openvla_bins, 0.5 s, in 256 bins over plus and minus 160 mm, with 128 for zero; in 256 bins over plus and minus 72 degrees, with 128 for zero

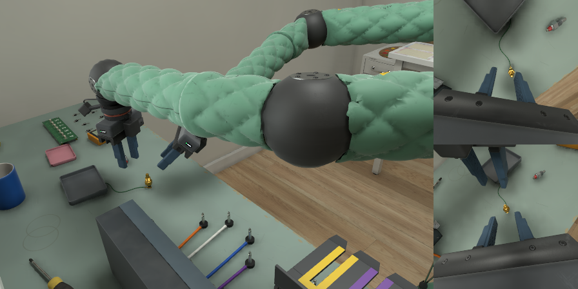R -131 37 898, -66 62 42, 5 -53 85, 36. L -221 34 889, 6 85 52, 45 -49 74, 36. Camera 582, -5 -85 -52

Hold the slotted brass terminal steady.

115 144 134 128 120 136 84 133 151 144 126 93 108 84
